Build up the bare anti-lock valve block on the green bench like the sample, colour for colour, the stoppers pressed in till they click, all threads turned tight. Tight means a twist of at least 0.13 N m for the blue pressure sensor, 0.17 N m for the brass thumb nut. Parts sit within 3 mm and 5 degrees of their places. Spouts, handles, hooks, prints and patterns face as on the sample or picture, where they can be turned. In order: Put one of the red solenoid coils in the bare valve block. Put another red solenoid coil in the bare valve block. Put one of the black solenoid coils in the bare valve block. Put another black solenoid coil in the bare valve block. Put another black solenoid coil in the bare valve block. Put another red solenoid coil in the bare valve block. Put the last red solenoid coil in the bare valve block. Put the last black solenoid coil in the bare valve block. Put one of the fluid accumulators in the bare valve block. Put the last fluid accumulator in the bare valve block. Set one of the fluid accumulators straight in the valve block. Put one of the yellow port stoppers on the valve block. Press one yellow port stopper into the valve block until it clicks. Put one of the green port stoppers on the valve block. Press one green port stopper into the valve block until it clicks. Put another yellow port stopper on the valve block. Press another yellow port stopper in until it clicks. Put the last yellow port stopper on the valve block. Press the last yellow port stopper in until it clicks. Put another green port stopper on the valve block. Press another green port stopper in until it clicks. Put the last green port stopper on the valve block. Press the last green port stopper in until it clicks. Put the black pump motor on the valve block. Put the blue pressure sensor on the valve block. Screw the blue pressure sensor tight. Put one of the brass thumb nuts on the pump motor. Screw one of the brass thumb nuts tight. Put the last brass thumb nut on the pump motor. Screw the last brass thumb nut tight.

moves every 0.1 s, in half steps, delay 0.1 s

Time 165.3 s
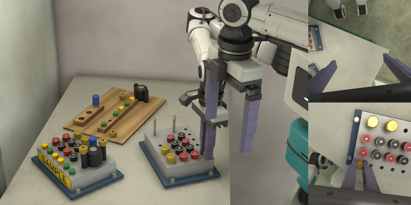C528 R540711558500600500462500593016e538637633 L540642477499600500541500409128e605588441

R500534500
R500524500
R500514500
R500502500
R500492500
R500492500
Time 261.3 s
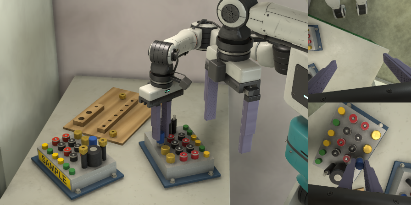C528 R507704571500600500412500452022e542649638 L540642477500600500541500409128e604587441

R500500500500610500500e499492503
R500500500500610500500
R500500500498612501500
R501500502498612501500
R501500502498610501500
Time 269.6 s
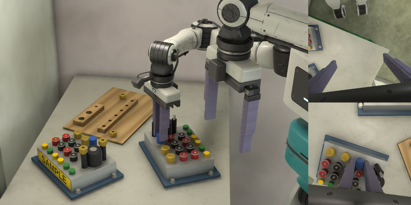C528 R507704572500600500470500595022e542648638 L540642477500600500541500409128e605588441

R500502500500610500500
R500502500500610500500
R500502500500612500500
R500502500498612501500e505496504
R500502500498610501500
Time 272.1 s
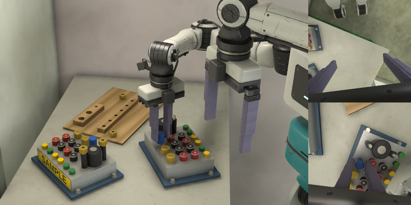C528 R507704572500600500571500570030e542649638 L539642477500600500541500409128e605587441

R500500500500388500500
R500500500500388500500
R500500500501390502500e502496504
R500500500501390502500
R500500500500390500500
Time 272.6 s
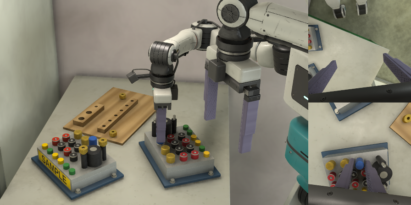C528 R508704572499600500475500597030e542649638 L539642477500600500541500409128e605587441

R498500501500390500500
R498500501500390500500
R500500500500390500500
R500500500500390500500e501496502
R500500500500390500500
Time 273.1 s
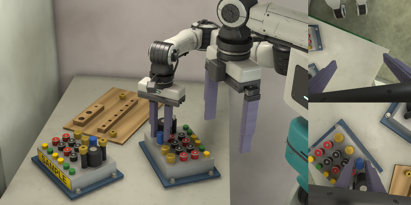C528 R507704572499600500404500528030e542649638 L539642477500600500541500409128e605587441

R500500500500390500500
R500500500500388500500
R500500500500388500500
R500500500503390501500
R500500500503390501500e497492499
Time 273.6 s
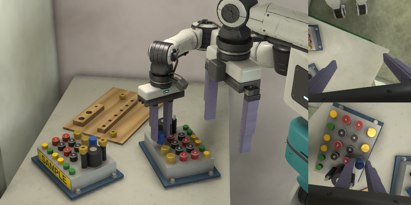C528 R507704572499600500428499431030e542649638 L539642477500600500541500409128e605587441

R500500500500390500500
R500500500500390500500
R500500500500390500500
R500500500500390500500
R500500500500390500500
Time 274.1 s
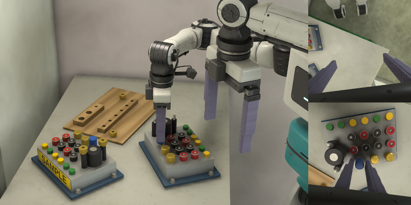C528 R507704572500600499523500403030e542648638 L539642477500600500541500409128e605588441

R500500500500388500500
R500500500501396502500
R500500500501436502500
R501500502502478499500
hold
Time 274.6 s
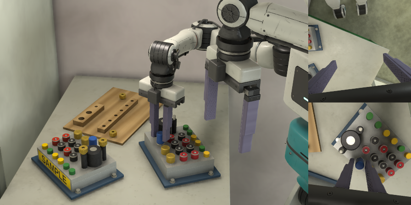C528 R507704572500600500581500441030e542649638 L540642477500600500541500409128e605588441

R500502500500500500488
hold
hold
hold
hold
R500500500
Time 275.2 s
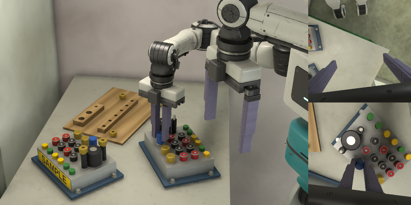C528 R507704572500600500581500441022e542649638 L540642477500600500541500409128e605588441

R500500500500508500500
R500500500500546500500
R500500500500588500500
R500500500500606500500e500494500
R500500500500610500500
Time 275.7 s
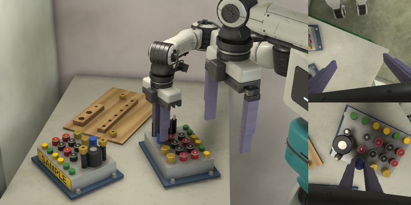C528 R507704572500600500538500408022e542649638 L539642477500600500540500409128e605587441

R500500500500612500500
R500500500500612500500
R500500500500610500500
R500500500500610500500
R500500500498610501500
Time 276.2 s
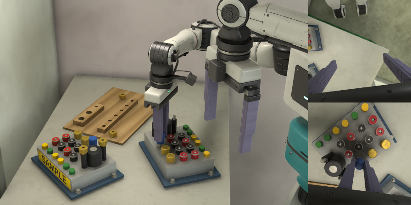C528 R507704571500600500439500420022e542649638 L539642477500600500541500409128e605587441

R500500500498610501500e501492502
R500500500500610500500
R500500500498612501500
R500500500498612501500
R500500500500610500500
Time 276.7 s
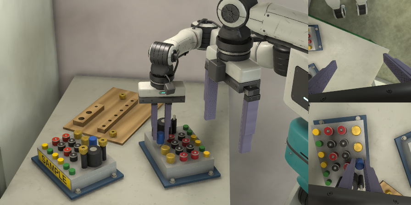C528 R507705571500600500401500512022e542648638 L539642477500600500541500409128e605588441

R500500500500610500500
R500500500498610501500
R500500500498610501500
R500500500500610500500
R500500500499612498500
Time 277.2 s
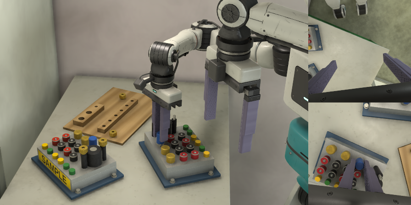C528 R507705571499600500460500592022e542649638 L539642477500600500541500409128e605588441

R500500500497612499500e505494504
R500500500500610500500
R500500500500610500500
R500500500500610500500
R500500500500610500500
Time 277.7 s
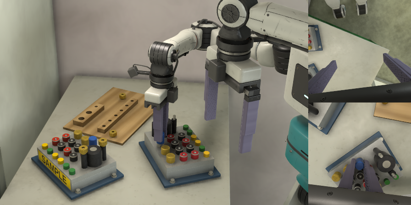C528 R507705572500600500559500581022e542649638 L540642477500600500541500409128e604586441

R500500500500610500500
R500500500500612500500
R500500500500612500500e499492503
R500500500500602500500
R500500500498564501500
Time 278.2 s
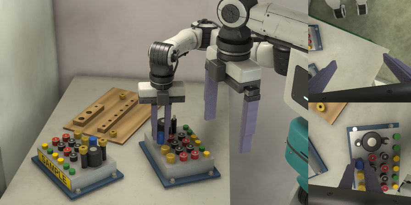C528 R507705572500600500600500492022e542648638 L540642477500600500541500409128e605588441

hold
R500500500500504500500
hold
hold
R500500500500500500510
R500500500500500500508
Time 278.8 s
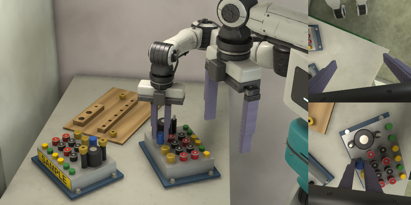C528 R507705572500600500598500482022e542648638 L539642477500600500541500409128e605588441

hold
hold
R500500500500492500500
R500500500500456500500
R500500500500418500500
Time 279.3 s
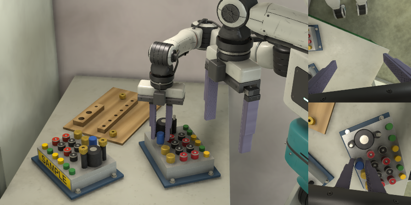C528 R507705572500600500599500488030e542648638 L540642477500600500541500409128e605588441

R500500500500400500500
R500500500500396500500
R500500500500396500500
R500500500501396502500
R500500500501396502500
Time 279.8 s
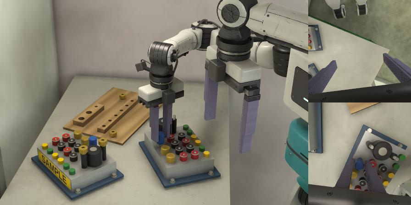C528 R507705572500600500568500573030e542649638 L539642477500600500541500409128e605588441

R500500500500396500500
R500500500500396500500e500492500
R500500500500396500500
R500500500500396500500
R500502500500396500500
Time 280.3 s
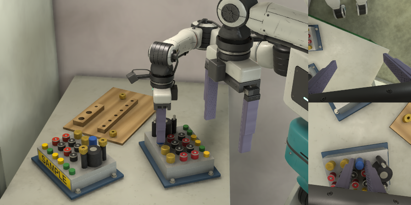C528 R507705572500600500477500597030e542648638 L540642477500600500541500409128e605588441

R500500500500396500500
R500498500500396500500
R500500500500396500500
R500502500500396500500
R500500500500396500500
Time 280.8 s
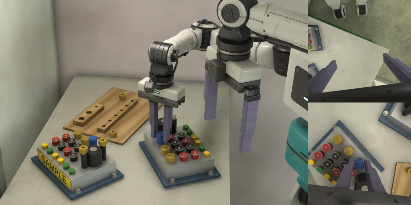C528 R507705572500600500406500535030e542649638 L540642477500600500541500409128e605588441

R500500500501396502500e500492500
R500500500501396502500
R500500500500396500500
R500500500500396500500
R498500501500396500500
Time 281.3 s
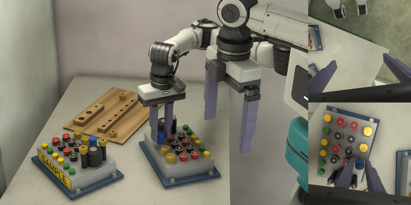C528 R507705571499600500419499441030e542648638 L540642477500600500541500409128e605587441

R500500500500396500500
R500500500500396500500
R500500500502396499500
R500500500503398501500
R500500500500396500500
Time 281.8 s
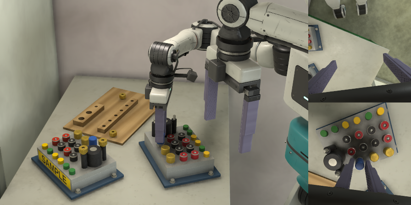C528 R507705572500600500503500400030e542649638 L540642477500600500541500409128e605587441

R500500500500402500500
R500500500500440500500e502494504
hold
R500498500500498500500
hold
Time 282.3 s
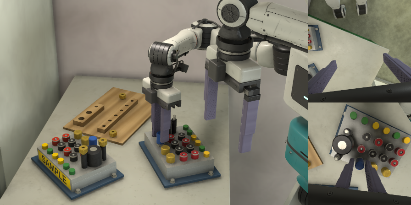C528 R507705571500600500556500417030e542648638 L540642477500600500541500409128e605587441

R500500500500492500500
R500500500500456500500
R500500500500426500500
R500500500500444500500
hold
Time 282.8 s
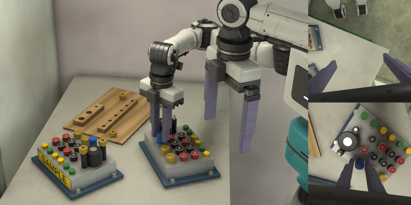C528 R507705571500600500581500442030e542648638 L540642477500600500541500409128e605587441

R500500500501496502500
R500500500501500502484
hold
hold
hold
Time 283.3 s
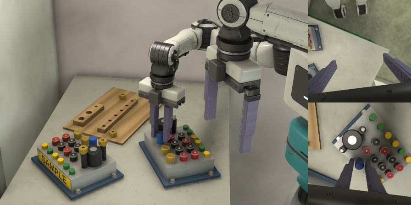C528 R507705572499600500584501445024e542648638 L539642477500600500541500409128e605587441

hold
hold
R500500500500508500500
R500500500499546498500
R500500500499586498500
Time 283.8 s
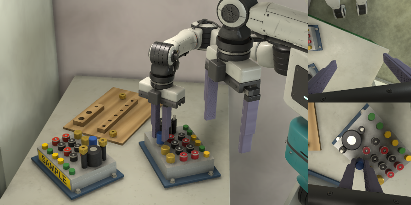C528 R507705572500600500575500433021e542649638 L540642477500600500541500409128e605587441

R500500500500604500500
R500500500500608500500
R500500500498608501500e500492500
R500500500498608501500
R500500500497610499500
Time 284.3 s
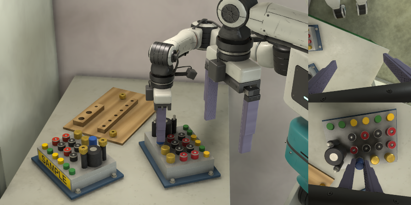C528 R507705572500600500484500401021e542648638 L539642477500600500541500409128e605587441

R500500500498610501500
R500500500498608501500
R500500500498608501500
R500500500498610501500
R500502500498610501500
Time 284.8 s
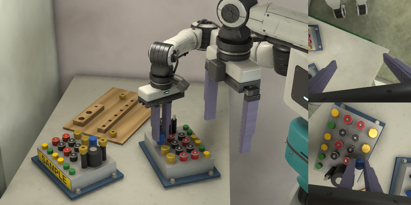C528 R507705572500600500407500463021e542649638 L539642477500600500541500409128e605587441

R500502500498608501500
R500502500498608501500
R500502500498610501500e501492502
R500502500498610501500
R500502500498608501500
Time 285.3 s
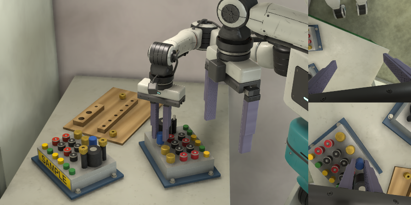C528 R507705572500600500420500560021e542648638 L540642477500600500541500409128e605588441

R500502500498608501500
R500502500498608501500
R500502500500610500500
R500502500500610500500
R500502500498608501500
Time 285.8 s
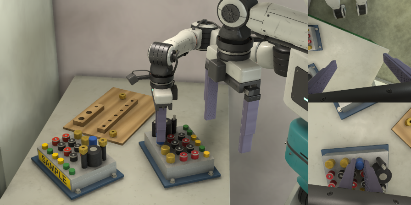C528 R507705572500600500510500600021e542649638 L540642477500600500541500409128e605588441

R500502500500608500500
R500502500500610500500
R500502500500610500500e501492502
R500502500500608500500
R500502500500608500500
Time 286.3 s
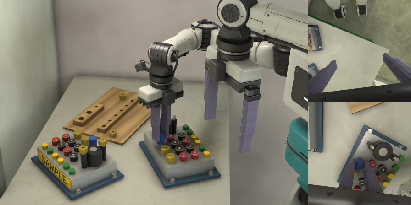C528 R507705572500600500590500544021e542648638 L540642477500600500541500409128e605588441

R500502500500602500500
R500502500500564500500
R500502500500526500500
hold
hold
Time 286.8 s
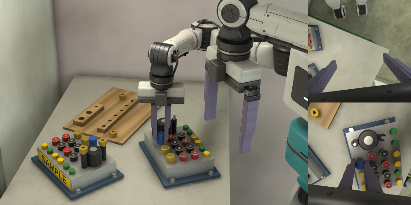C528 R507705571500600500600500497022e542649638 L540642477500600500541500409128e605588441

R500502500500502500510
R498502501500502500508
hold
R500502500
hold
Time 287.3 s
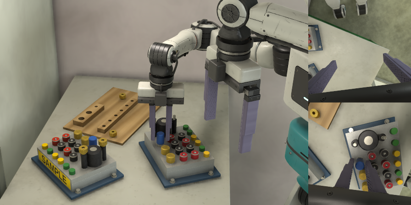C528 R507705572500600500600500496030e542649638 L539642477500600500541500409128e605588441

hold
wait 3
R500484500
R500464500
R498450501
R498446505500498500500
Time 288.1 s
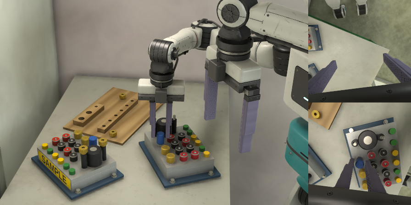C528 R507700572500600500600500496030e541647637 L539642477500600500541500409128e605588441

R494456519500492500500
R487472539502486499505
R479486566504478500500
R470498589504470500500
R467508599503468501500
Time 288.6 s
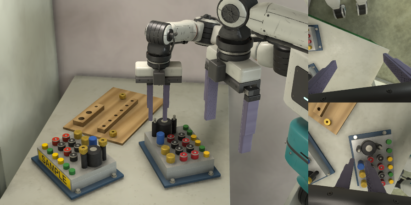C528 R504692583500600502600500509035e546645642 L539642477500600500541500409128e605588441

R467512599504468503500
R466516598505468502500
R466518598505468502500
R466518598505468502500
R466518598505468504500
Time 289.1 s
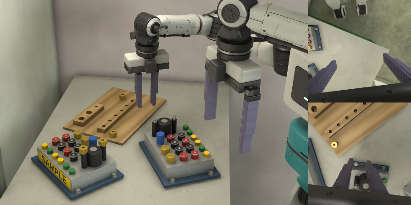C528 R494696610498600504592500539035e556644650 L539642477500600500541500409128e605588441

R467518595505466504500
R466520598504466503500
R466520598504468503500
R466518598505468504500
R465518596505468504500
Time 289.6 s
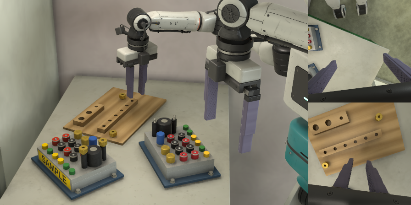C528 R485701636494600506576500565035e561644653 L539642477500600500541500409128e605588441

R467520595505468504500
R466526593505468504500
R466530589505468504500
R472536574503472505500
R478538557502476504500
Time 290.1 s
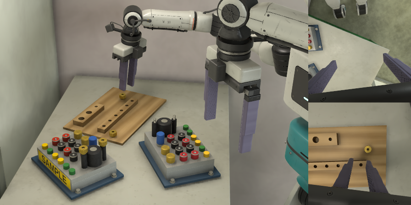C528 R476708662490599506554501584035e558645651 L539642477500600500541500409128e605588441

R486536533504482503500
R492532511504490503500
R496518502501496502500
hold
hold
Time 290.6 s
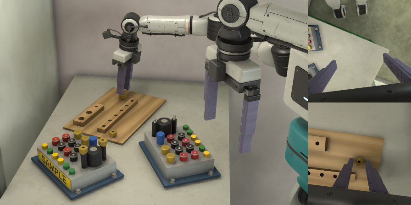C528 R474715668487599506544500590035e556647650 L540642477500600500541500409128e605588441

hold
R499508498
R496516497
R496520497
R499518498e496496502
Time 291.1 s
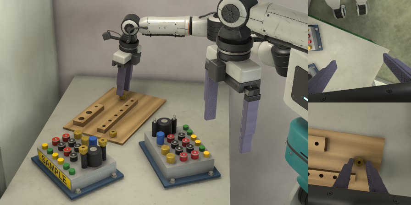C528 R473717668487599506544500590035e556647649 L540642477500600500541500409128e605588441

R502518499
R500516500
R500512500
hold
hold
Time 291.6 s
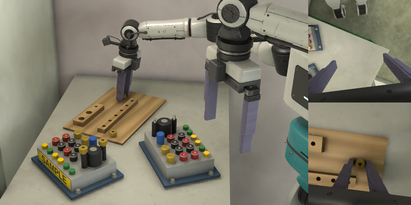C528 R473721667487599506544500590035e555647649 L540642477500600500541500409128e605587441

R500498500500500500479
hold
hold
hold
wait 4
R501486497500498500500
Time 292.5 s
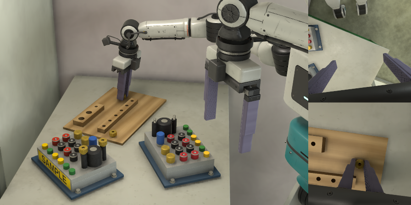C528 R473721667487599506544500590023e555647649 L539642477500600500541500409128e605587441

R502468492500494500500
R511456474500488500500
R517452452500480500500
R525452432500474500500
R530454416499470498500
